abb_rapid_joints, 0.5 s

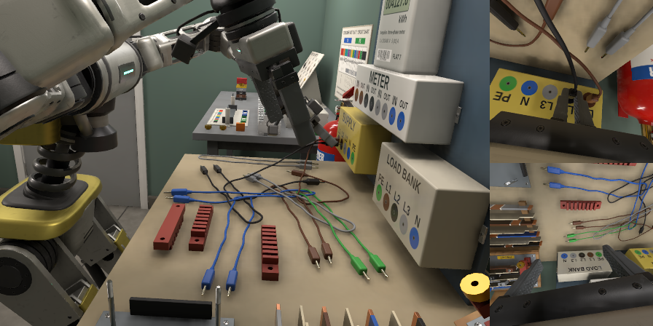R joints 114 77 -80 124 98 -95 39, 386 -294 232, 42 7 -91, -18 98 0, 110. L joints 112 39 -125 108 44 -49 89, 580 164 85, 76 -6 -65, 8 100 0, 12. Torso joints 355. Base. Camera 306 -764 334, 5 95 -32, 100 -4 4
T_ROB_R: MoveAbsJ [113.9,76.5,-80.0,124.0,97.9,-94.6,38.9], vmax, fine, tool0;
T_ROB_R: g_MoveTo 110.0;
T_ROB_L: MoveAbsJ [111.6,39.4,-125.1,107.7,43.7,-49.0,89.0], vmax, fine, tool0;
T_ROB_L: g_MoveTo 11.7;
Set_torso [355.0];
Set_base [0.0,0.0,0.0];

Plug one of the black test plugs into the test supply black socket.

T_ROB_R: MoveAbsJ [113.7,76.4,-80.1,123.7,97.8,-94.5,38.7], vmax, fine, tool0;
T_ROB_L: MoveAbsJ [110.5,37.8,-124.5,103.8,45.0,-47.4,87.3], vmax, fine, tool0;
T_ROB_L: g_MoveTo 0.0;
Set_base [-0.2,0.0,0.0];
